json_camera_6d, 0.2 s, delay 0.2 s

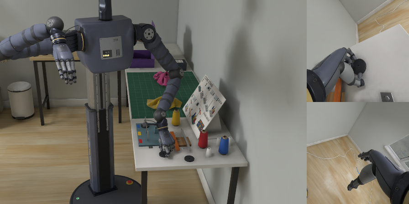R -355 -110 1502, -2 91 42, 47 38 -79, 96, tips 15 -12 123, 21 106 124, 4 106 125, -13 107 122, -28 104 102. L 61 297 2014, -2 90 43, -40 -40 82, 31, tips 16 -15 109, 16 -78 108, 6 -44 70, -10 -40 62, -22 -40 56. Base. Camera 1903, 2 -91 -42
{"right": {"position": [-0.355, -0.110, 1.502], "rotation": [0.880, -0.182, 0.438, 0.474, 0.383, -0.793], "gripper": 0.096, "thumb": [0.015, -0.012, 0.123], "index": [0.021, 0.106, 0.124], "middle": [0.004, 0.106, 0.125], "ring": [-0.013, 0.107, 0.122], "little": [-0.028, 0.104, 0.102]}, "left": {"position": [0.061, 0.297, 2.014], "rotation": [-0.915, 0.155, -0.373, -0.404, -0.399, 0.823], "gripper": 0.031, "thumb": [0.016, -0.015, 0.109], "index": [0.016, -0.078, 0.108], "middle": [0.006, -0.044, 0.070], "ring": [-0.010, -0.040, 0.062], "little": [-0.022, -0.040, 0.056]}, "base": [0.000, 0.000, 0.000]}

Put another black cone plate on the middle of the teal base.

{"right": {"position": [-0.355, -0.110, 1.502], "rotation": [0.880, -0.183, 0.438, 0.474, 0.383, -0.793], "gripper": 0.096, "thumb": [0.015, -0.012, 0.123], "index": [0.021, 0.106, 0.124], "middle": [0.004, 0.106, 0.125], "ring": [-0.013, 0.107, 0.122], "little": [-0.028, 0.104, 0.102]}, "left": {"position": [0.061, 0.285, 2.009], "rotation": [-0.914, 0.155, -0.375, -0.405, -0.399, 0.823], "gripper": 0.016, "thumb": [0.017, -0.023, 0.107], "index": [0.017, -0.071, 0.106], "middle": [0.006, -0.044, 0.068], "ring": [-0.011, -0.041, 0.061], "little": [-0.021, -0.040, 0.055]}, "base": [0.000, 0.000, 0.000]}
